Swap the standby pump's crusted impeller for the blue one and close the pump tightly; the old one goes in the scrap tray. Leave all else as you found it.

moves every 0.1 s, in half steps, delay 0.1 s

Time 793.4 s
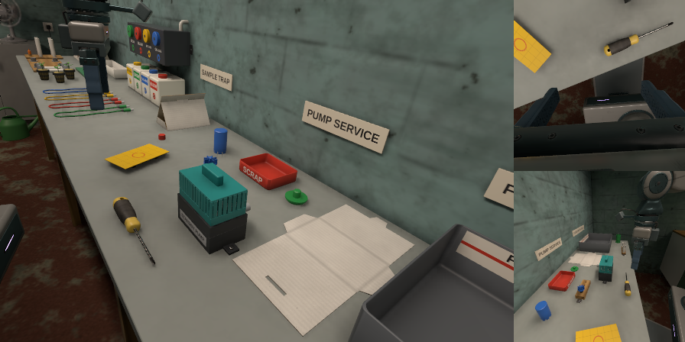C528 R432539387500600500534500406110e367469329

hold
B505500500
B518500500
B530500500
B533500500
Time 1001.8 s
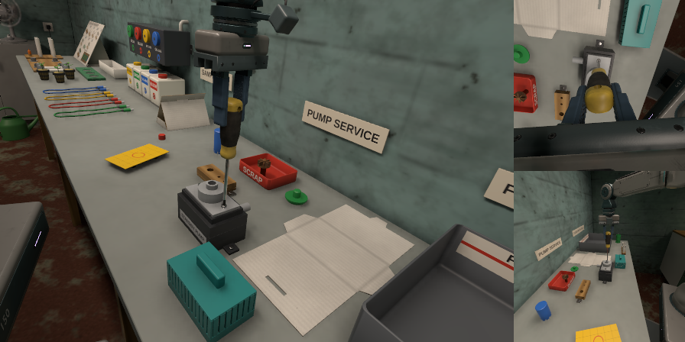C528 R494537364499600499422499437031e409475346

R500504500498620499500
R500504500498620499500
R500504500500618500500
R501504498500618500500
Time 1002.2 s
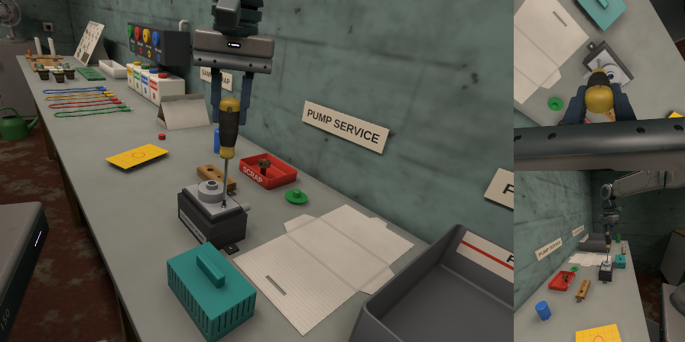C528 R494537364499600499402499518031e408475347

R500504500500620500500e497502517
R500504500498612499500
R500504500498572499500
hold
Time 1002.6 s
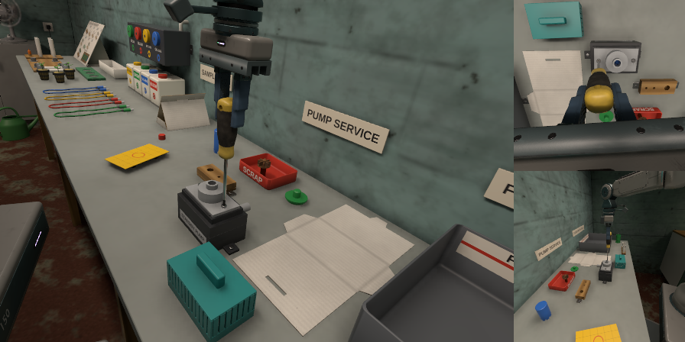C528 R494537364499600500444499583031e408475350

R503504499500506500500
hold
hold
R500500500
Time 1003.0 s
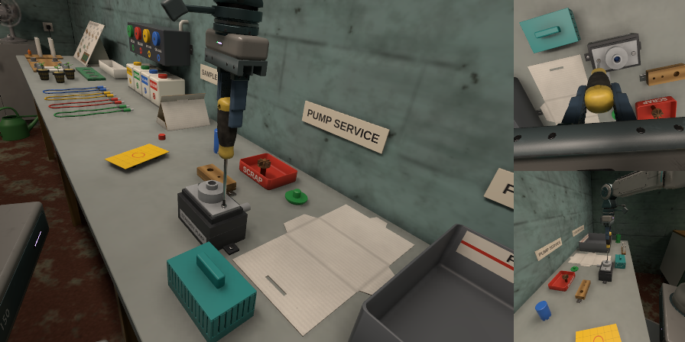C528 R494537364499600501448499586031e408475350

R500496500500494500500
R500494500500454500500
R501496498501410498500
R501498498501388498500
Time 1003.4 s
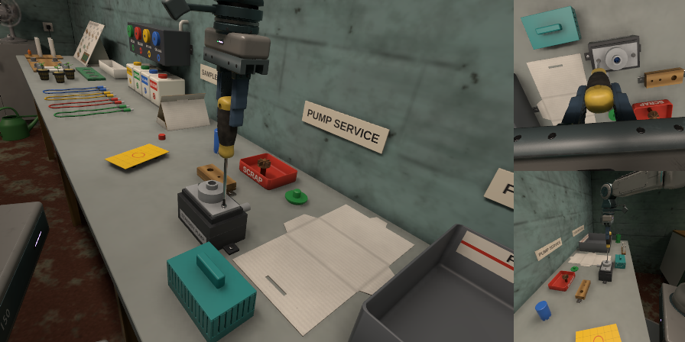C528 R494536364499600500430499572031e408475349

R500500500500384500500
R500500500500384500500
R500498500500384500500
R500498500500384500500
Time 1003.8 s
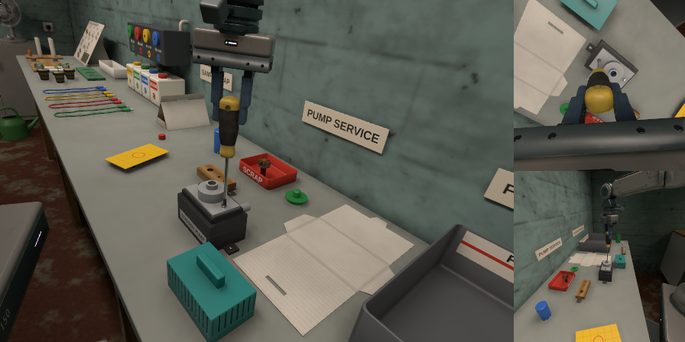C528 R494536364499600499400499495031e408475347

R500500500500382500500
R498500499500382500500
R498500499500384500500
R500500500500384500500
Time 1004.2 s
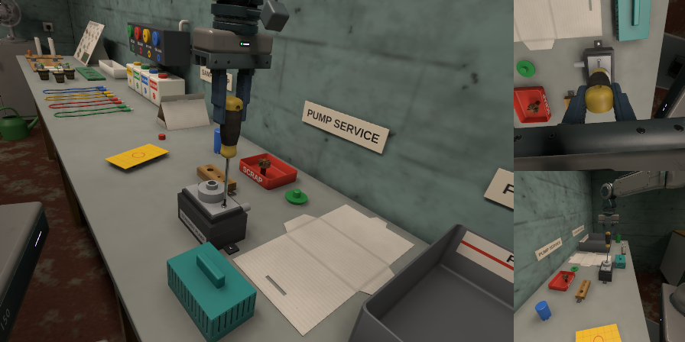C528 R494536364500600499439499421031e408475345

R502500501500384500500
R500498500500384500500
R500498500500384500500
R500500500500384500500
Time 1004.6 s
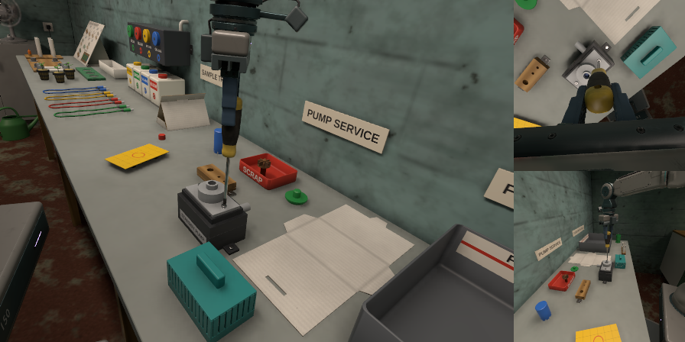C528 R494536364501600499519499402031e408474343

R500500500500382500500
R500500500500382500500
R500498500500384500500
R500500500500384500500
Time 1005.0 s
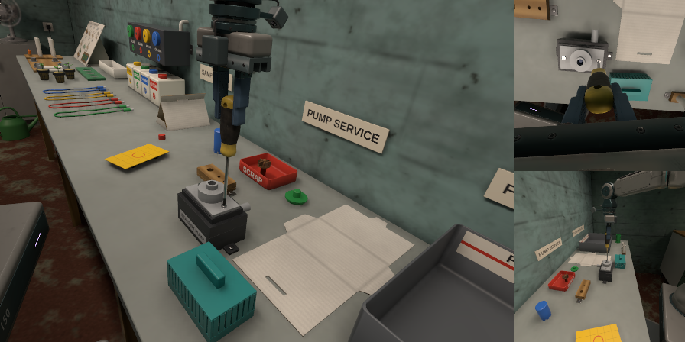C528 R494536364501600500587499450031e408474341

R500500500500384500500
R500500500500384500500
R500500500500390500500
R500504500500430500500
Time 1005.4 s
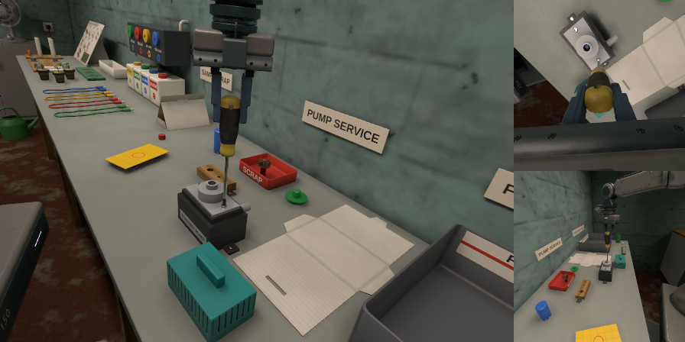C528 R494536364501600501595499532031e409474340

R500508500501482498500
R500506500501544498500
R500504500500590500500
R502504501500614500500
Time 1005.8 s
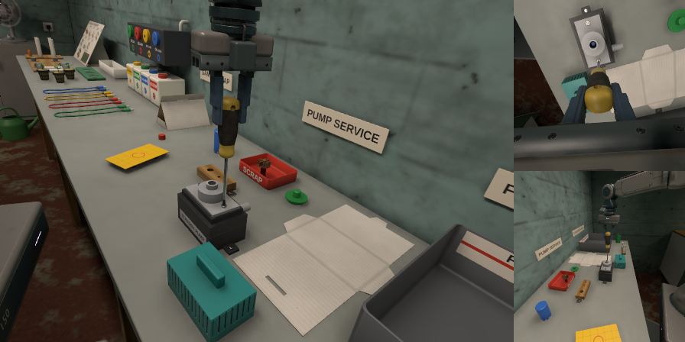C528 R494537364501600501595499531031e409474340

R500504500500618500500
R501504498500618500500
R501504498500620500500
R500504500500620500500
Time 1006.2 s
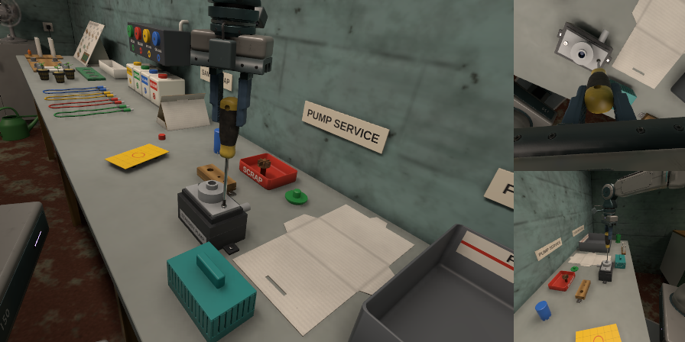C528 R494537364501600500586499449031e408474342

R500504500500620500500
R502504501500618500500
R502504501500618500500
R500504500500620500500
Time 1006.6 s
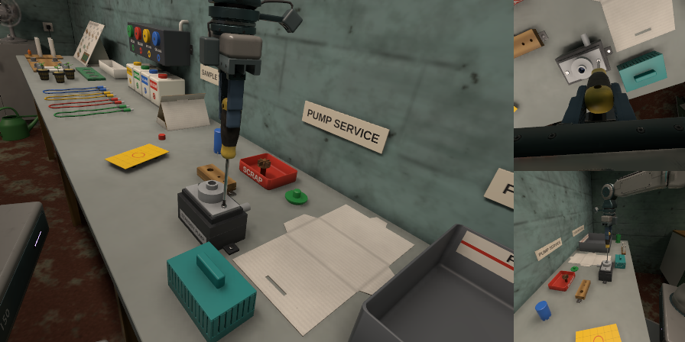C528 R494537364501600499518499402031e408474343

R500504500500620500500
R500504500500618500500
R500504500500618500500
R500504500500620500500
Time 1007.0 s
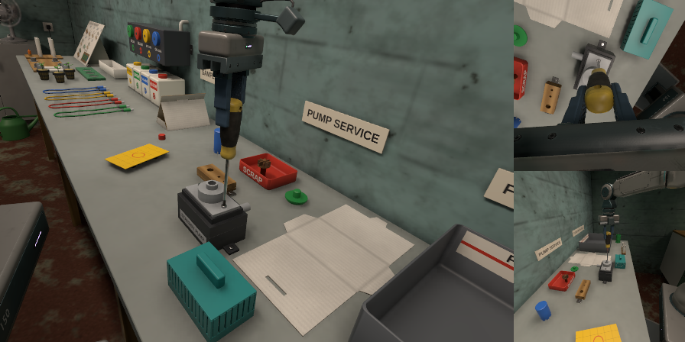C528 R494537364500600499438499422031e408475345

R502504501500620500500
R502504501500620500500
R500504500500618500500
R500504500500618500500
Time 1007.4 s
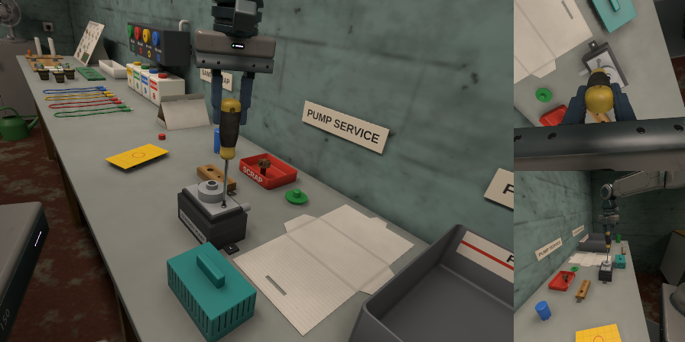C528 R494537364499600499400499496031e409475347

R500504500498620499500
R500504500498620499500
R500504500500612500500e497502517
R501504498500572500500
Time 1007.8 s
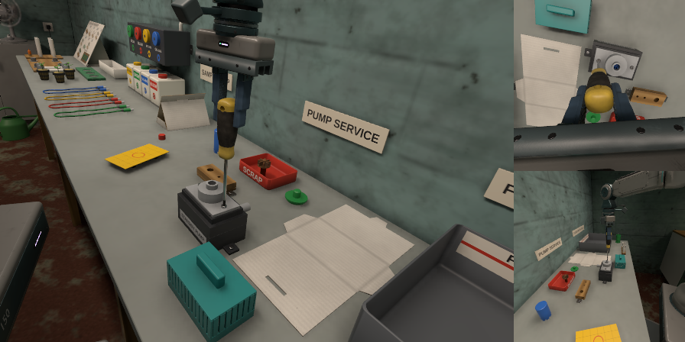C528 R494537364499600500431499573031e408475349

hold
hold
hold
R500500500
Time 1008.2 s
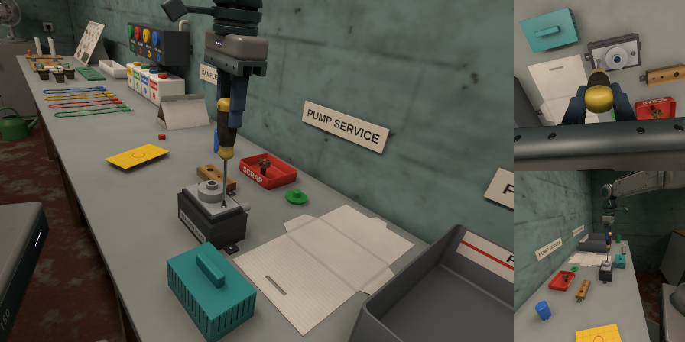C528 R494537364499600501448499585031e408475350

R500496500500494500500
R500494500500454500500
R500496500500412500500
R501498498500390500500
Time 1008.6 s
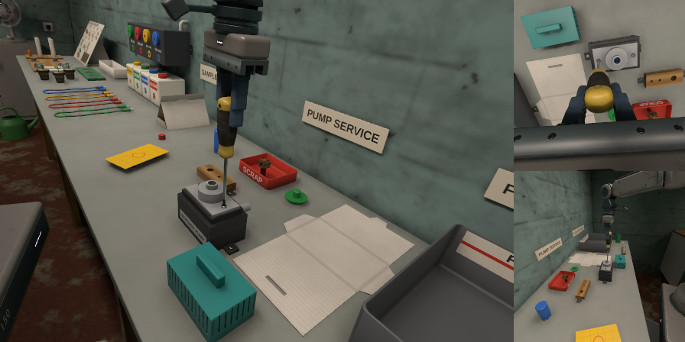C528 R494536364499600500430499571031e408475349

R500500500500384500500
R500500500500382500500
R500500500500384500500
R500498500502384501500
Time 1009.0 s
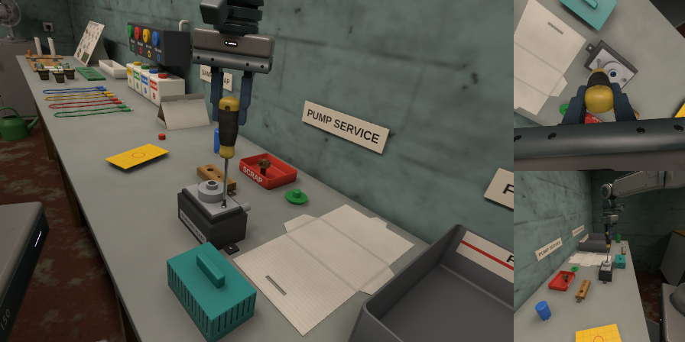C528 R494536364499600499400499495031e408475347

R500498500502384501500
R501498498500384500500
R500500500500384500500
R500500500500384500500
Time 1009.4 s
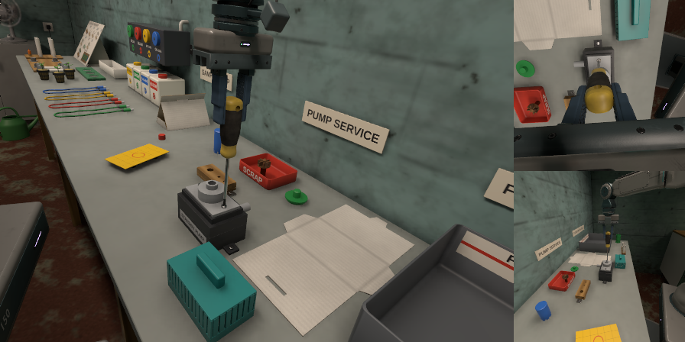C528 R494536364500600499438499421031e408475345

R500500500500382500500
R500500500500382500500
R500500500500384500500
R500500500500384500500
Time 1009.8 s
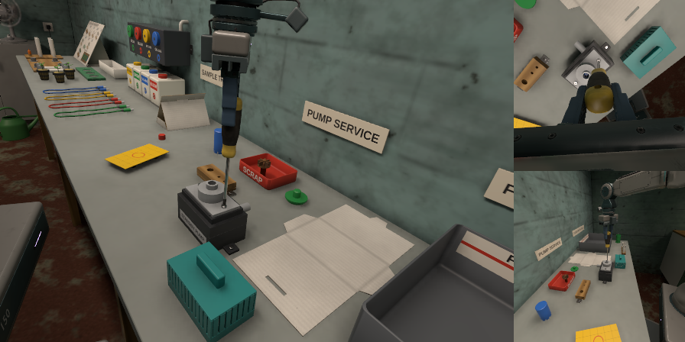C528 R494536364501600499519499402031e408474343

R500498500500384500500
R500498500500384500500
R500498500500384500500
R500500500500382500500
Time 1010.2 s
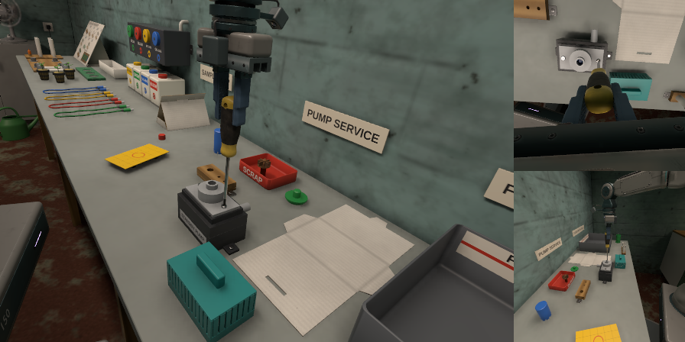C528 R494536364501600500587499450031e408474342

R500500500500382500500
R498500499500384500500
R498500499500392500500
R500506500502430501500
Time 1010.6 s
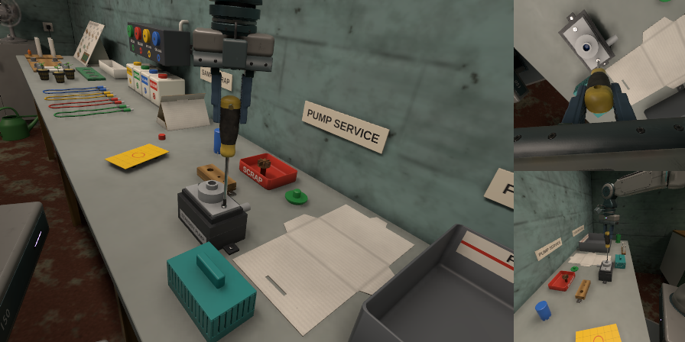C528 R494536364501600501595499532031e409474340

R500514500502482501500
R500512500500542500500
R500510500500586500500
R502510501499606502500
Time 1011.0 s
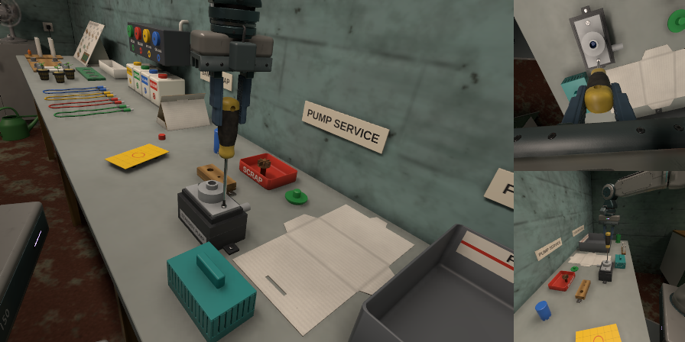C528 R494537364501600501595498532031e408474340

R502510501499612502500
R500510500500614500500
R501510498500614500500
R502512501500612500500
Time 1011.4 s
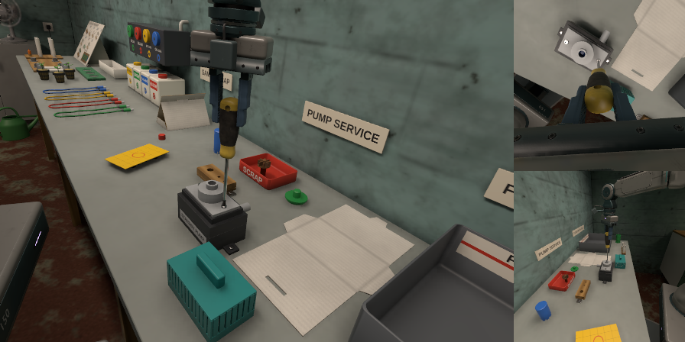C528 R494537364502600500589498454031e408474342

R502512501499612502500
R502510501500614500500
R501510498500614500500
R503512499500614500500
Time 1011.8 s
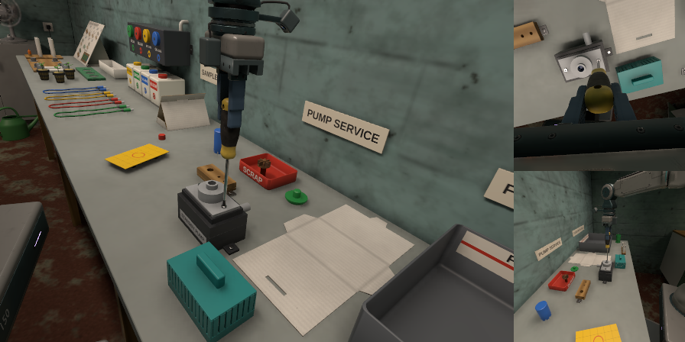C528 R494537364501600499528499404031e408474343

R503512499500616500500
R502512501500616500500
R502512501500610500500
R502512501500574500500
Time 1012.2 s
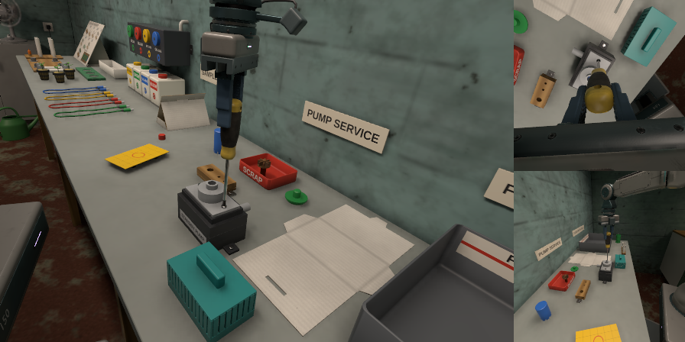C528 R494537364500600499452499412031e408475345

hold
hold
hold
R503500499500500500500
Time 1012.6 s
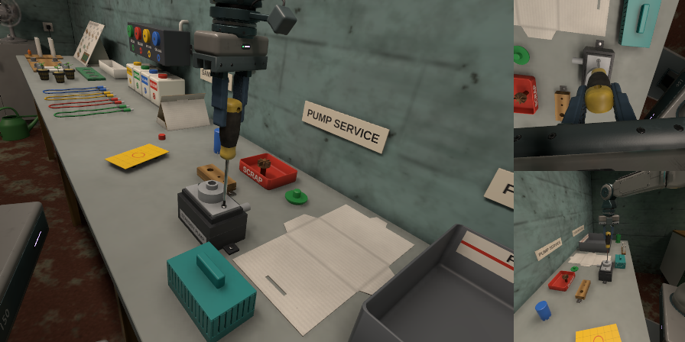C528 R494537364500600498436499423031e408475345

R501486498500494500500
R498462496500504500500
R489446491500518500500
R469464477501520498500
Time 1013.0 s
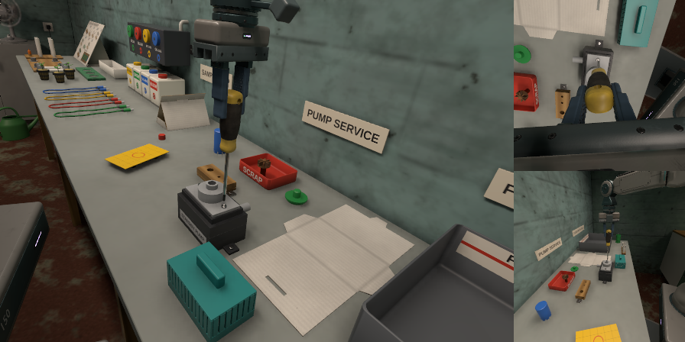C528 R493530363500600499433499426031e408474345

R447496460501514498500
R431526451500510500500
R430552450502510501500
R434570450502510501500
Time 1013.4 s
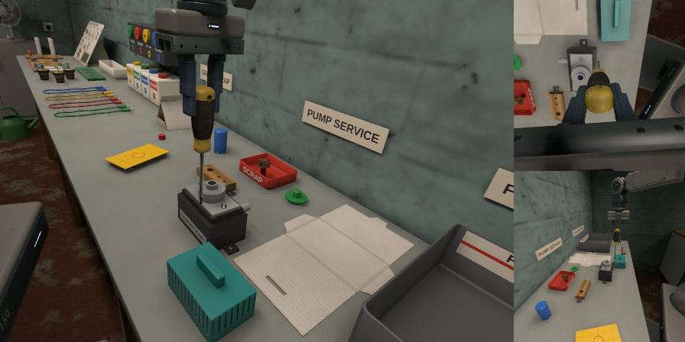C528 R480535354500600499427500432031e394471337

R434574450500508500500
R442574457500508500500
R453570466500510500500
R471560478500508500500
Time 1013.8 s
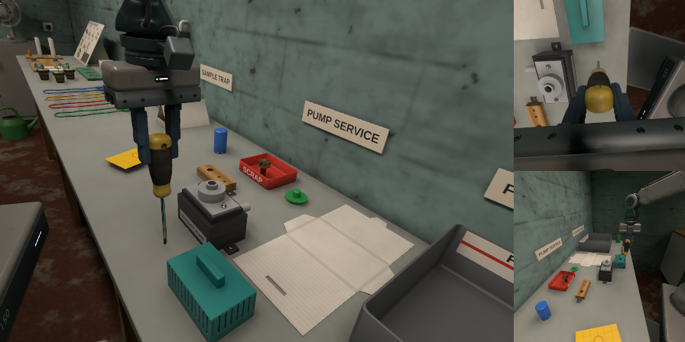C528 R468551345501600500422500437031e384469332

R489550491500506500500
R498530499
hold
hold
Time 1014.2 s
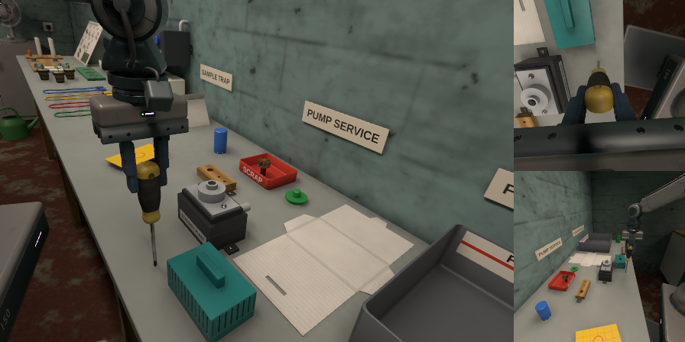C528 R467558343501600500421500439031e384469332

R487506522500500500508
R471510546
R456518564
R448528569
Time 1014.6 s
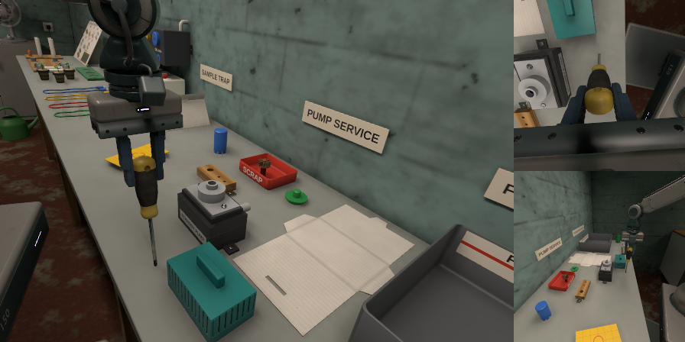C528 R462558351501600499421500439032e381469331

R445542574
R444554572
R448564565
R453566561
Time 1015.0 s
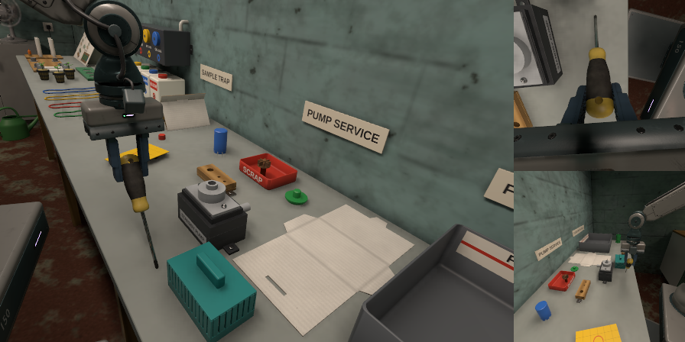C528 R450569366501600499421500439032e380469332

R460572553
R465578544
R473580535
R478578526
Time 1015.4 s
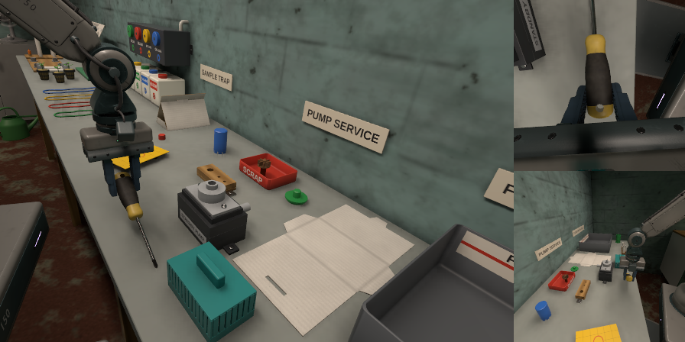C528 R443585376501600499421500439032e387470338

R485566517
R492552509
R497534505
R498518503
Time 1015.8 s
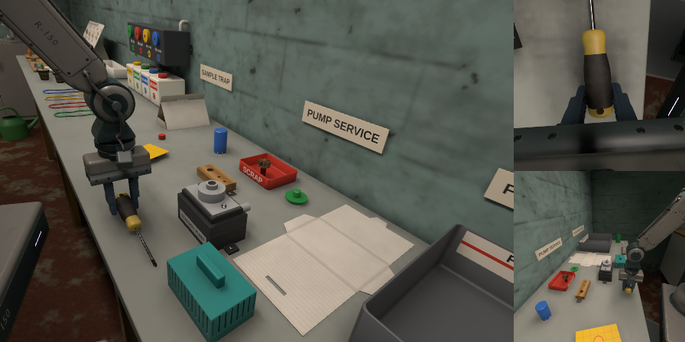C528 R441597378501600499421500439032e394471344

R499506502
hold
hold
R500500500501500503518
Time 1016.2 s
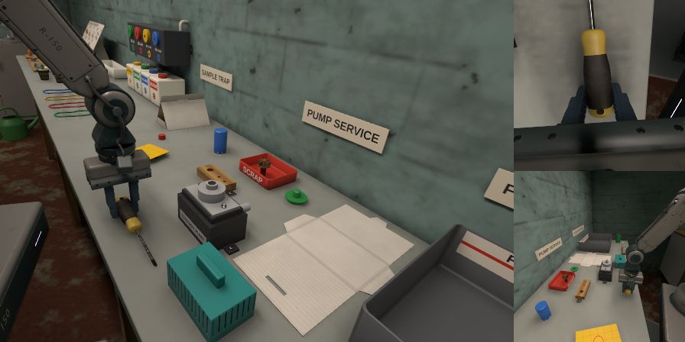C528 R441598379501600500421500439031e395471345

hold
hold
hold
R500494500
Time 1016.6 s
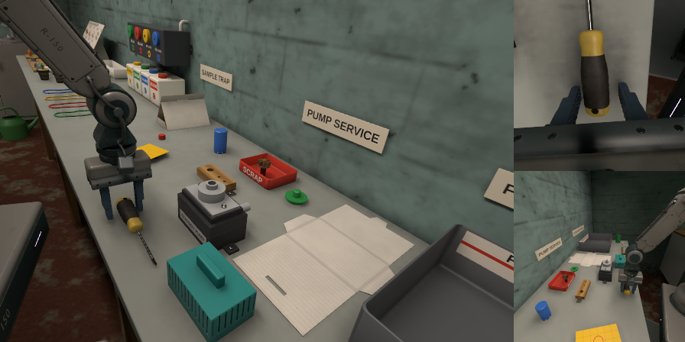C528 R441598379500600500421500439049e395471345

R501466498
R502436497
R514428485
R531438471500498500500
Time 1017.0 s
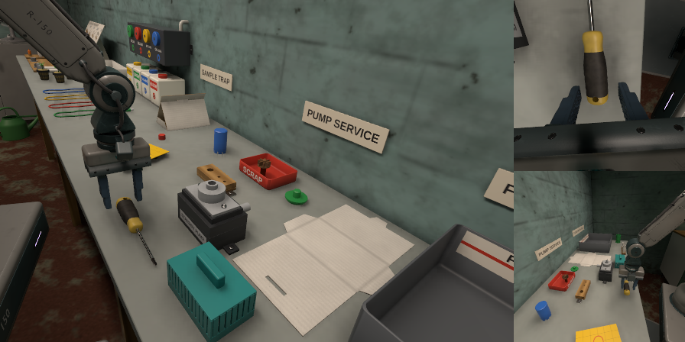C528 R442587377500600500421500439049e388470339

R554458451
R571474435500498500497
R578484425
R579486424498498499500
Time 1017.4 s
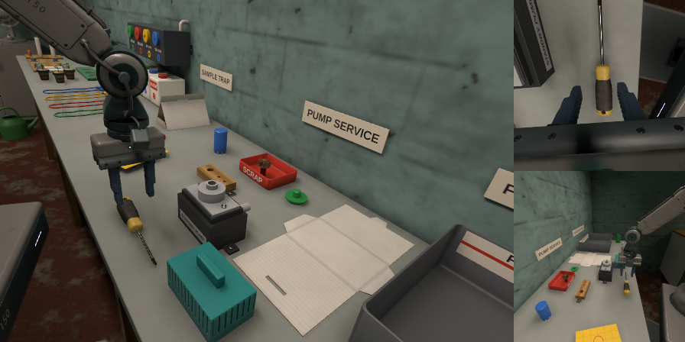C528 R455580365500600500421500438046e389470337

R580486422498498499500
R582484423500498500500
R580484422500498500500
R579486424498498499497
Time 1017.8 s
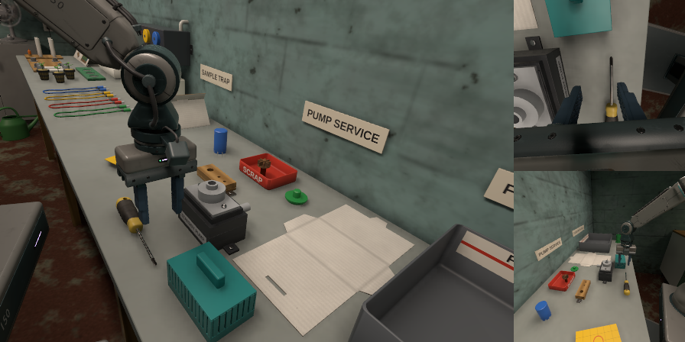C528 R473576348499600500422500437046e399471338

R579486424498498499497e555514509
R580486426
R571486435501498498500
R556490444
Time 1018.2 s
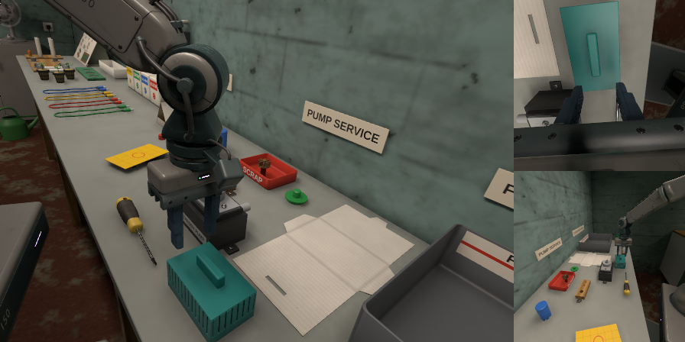C528 R489574333500600500423500436043e411475339

R533494468498498499500
R512498488
hold
hold
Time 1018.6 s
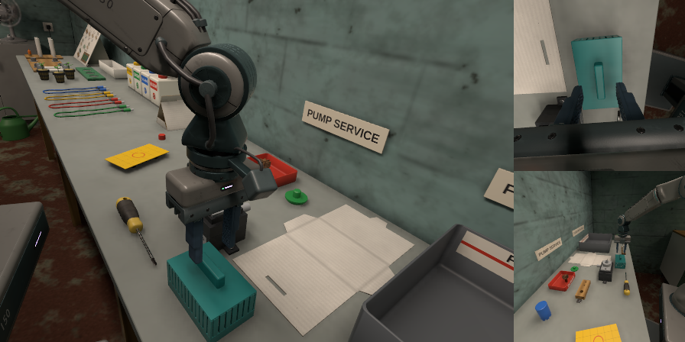C528 R493573328500600500424500435043e414476339

hold
hold
R499500502
hold
R499500502
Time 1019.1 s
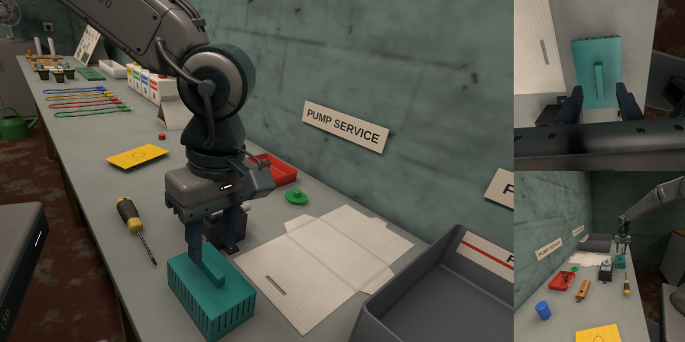C528 R493573328500600499424500435043e414476339

hold
hold
hold
R500524500
R500546500
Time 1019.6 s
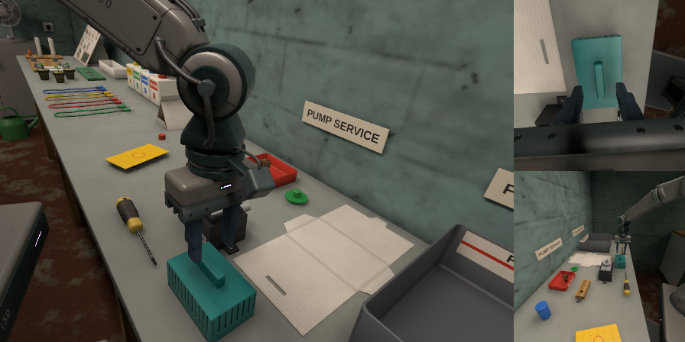C528 R493574329500600499424500435043e415476339

R500554500502502501500
R500544500
R500528500
R500512500
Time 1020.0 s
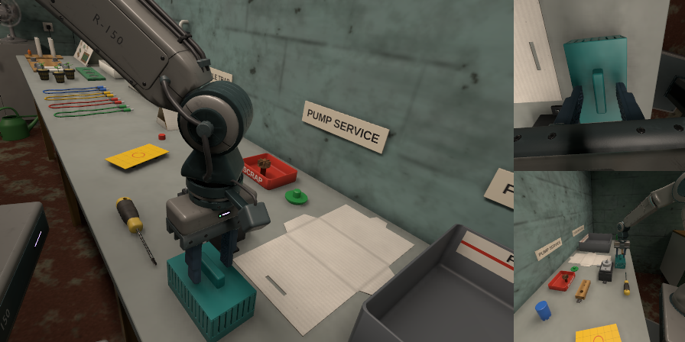C528 R493584329500600500423500436043e419478340

hold
hold
R500500500500500500460
R500500500500500500460
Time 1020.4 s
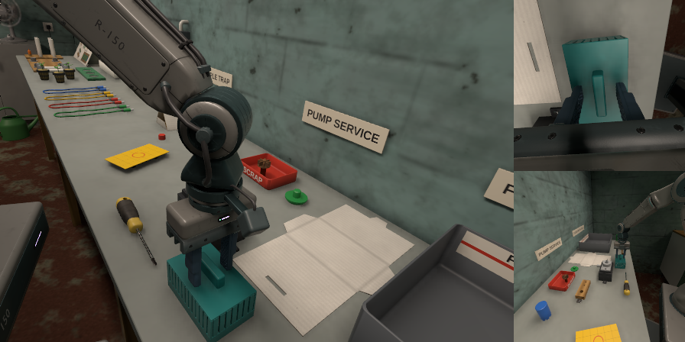C528 R493584329500600500423500436022e419478340

R500500500500500500477
hold
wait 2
R499464506
R497426512
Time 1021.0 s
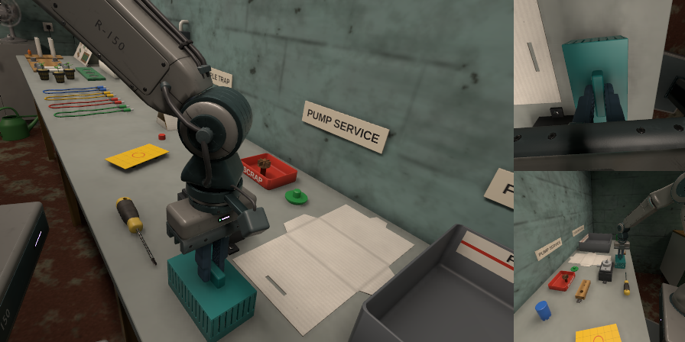C528 R493582329500600500423500436013e418478340

R496402523
R497402537
R495408557
R491422576500502500500
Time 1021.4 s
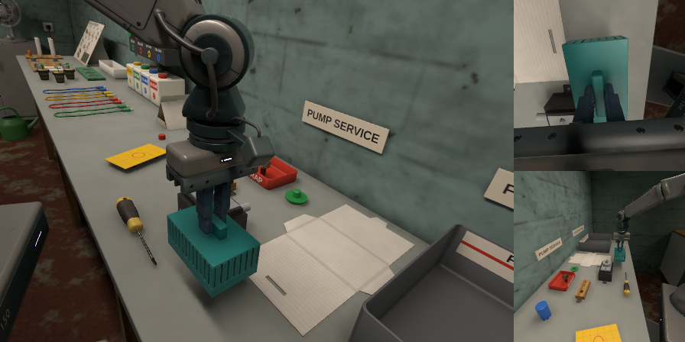C528 R492561337500600500423500436013e409474339

R489442593
R488462604500502500500
R487476610500504500500
R486484608
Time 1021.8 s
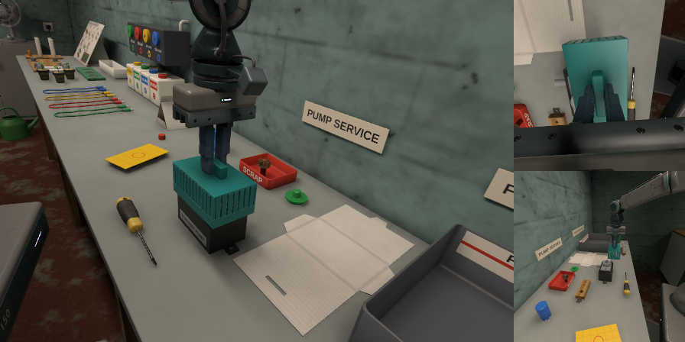C528 R489552358500600500422500438013e405473343

R489498586
R492514562502502501500
R496544535
R498570515
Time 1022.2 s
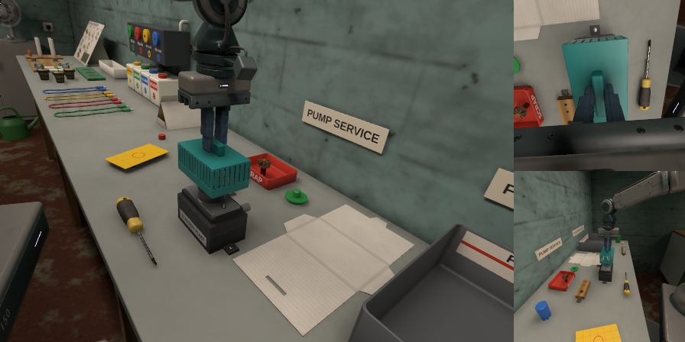C528 R487555372500600500421500439013e406474347

R499572502
R499556497
R498530499
R500510500
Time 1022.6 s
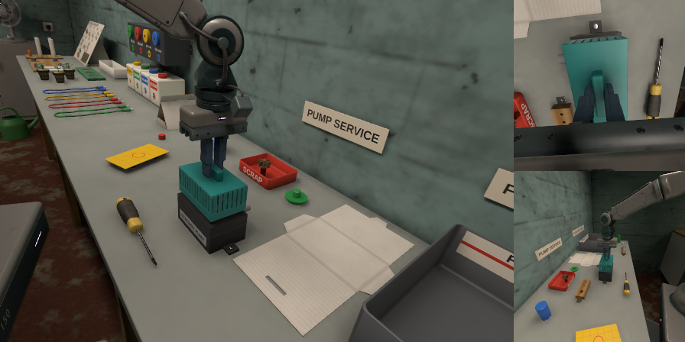C528 R487567373500600500421500439013e409476348

hold
hold
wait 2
R500508500
R500518500
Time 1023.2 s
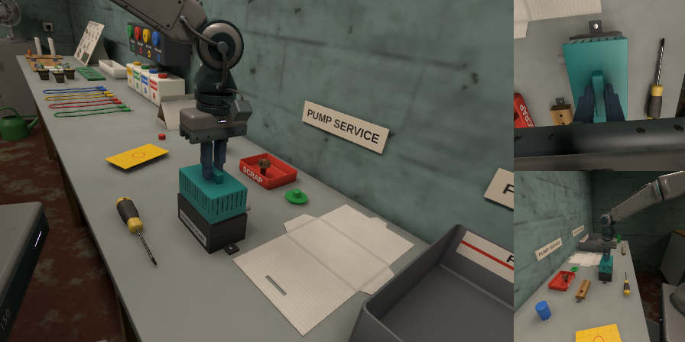C528 R487567373500600500421500439013e409476349

R500524500
R500532500
R500536500
hold
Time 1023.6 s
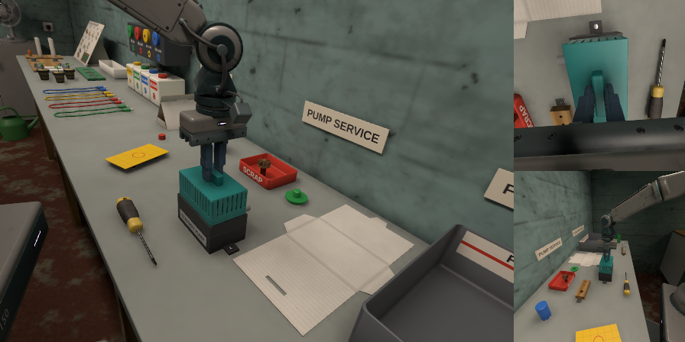C528 R487568373500600501421501439013e410476349

R500524500
R500514500
R500504500
R500498500
